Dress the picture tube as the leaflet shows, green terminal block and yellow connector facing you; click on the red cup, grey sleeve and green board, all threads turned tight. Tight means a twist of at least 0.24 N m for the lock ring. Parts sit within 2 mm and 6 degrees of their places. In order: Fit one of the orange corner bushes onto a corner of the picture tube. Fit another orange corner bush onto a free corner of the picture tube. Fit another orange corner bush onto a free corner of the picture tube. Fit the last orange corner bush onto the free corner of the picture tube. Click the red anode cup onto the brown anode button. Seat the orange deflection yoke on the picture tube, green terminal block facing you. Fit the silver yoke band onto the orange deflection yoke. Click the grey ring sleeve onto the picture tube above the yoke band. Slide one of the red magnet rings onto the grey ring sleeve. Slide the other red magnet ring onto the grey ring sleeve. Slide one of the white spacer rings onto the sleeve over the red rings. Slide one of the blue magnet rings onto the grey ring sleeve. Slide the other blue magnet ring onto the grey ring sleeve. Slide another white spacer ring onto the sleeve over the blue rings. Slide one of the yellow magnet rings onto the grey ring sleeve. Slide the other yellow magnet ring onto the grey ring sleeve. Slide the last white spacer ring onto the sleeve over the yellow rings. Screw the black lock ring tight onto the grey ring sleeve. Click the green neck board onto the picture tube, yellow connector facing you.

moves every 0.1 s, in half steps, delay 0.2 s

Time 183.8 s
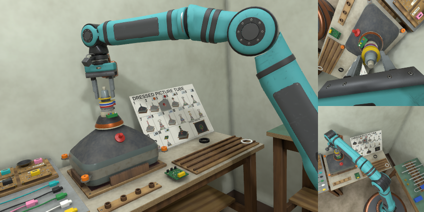C511 R446533481500600501400500508052

R502512499
R502508499
R502502499500500500513
hold
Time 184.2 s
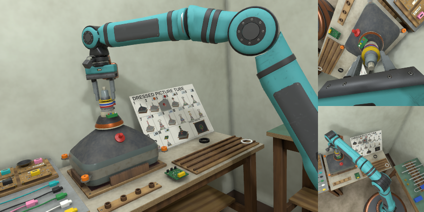C511 R446535481500600501400500508052

hold
hold
hold
hold
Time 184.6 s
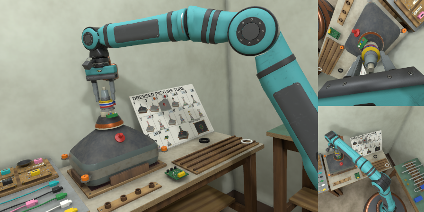C511 R446535481500600501400500508052

hold
R502484499500498500500
R502464499
R504430498500494500500
R506400499500490500500
